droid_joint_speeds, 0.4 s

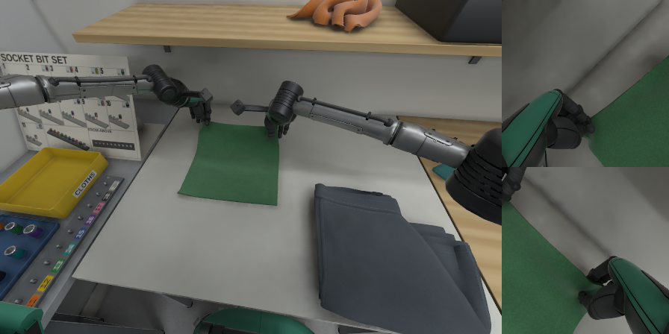R joints 84 16 -88 77 42 -65 64, 624 24 866, 5 0 -100, 99 12 5, 0, tips 17 48 121, 21 59 126, 4 54 125, -13 49 122, -27 51 109. L joints 105 47 -116 82 73 -35 38, 657 244 875, 6 -1 -100, -98 18 -6, 0, tips 13 -58 117, 21 -45 122, 2 -55 126, -12 -48 122, -27 -50 109. Torso joints 237. Base. Head 8 42. Camera 140 12 1284, 64 10 -76, 14 -99 -2

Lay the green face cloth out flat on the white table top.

[-0.05, -0.21, 0.02, -0.47, 0.08, 0.14, -0.18, 1.00, 0.000, 0.000, 0.000, 0.000, 0.000, 0.000, 0.000, 0.000, 0.000, 0.000, 0.000, 0.000, 0.000, 0.000, 0.000, -0.21, -0.27, 0.08, -0.49, 0.28, 0.09, -0.33, 1.00, 0.000, 0.000, 0.000, 0.000, 0.000, 0.000, 0.000, 0.000, 0.000, 0.000, 0.000, 0.000, 0.000, 0.000, 0.000, 0.000, 0.000, 0.000, 0.000, 0.00, 0.00]
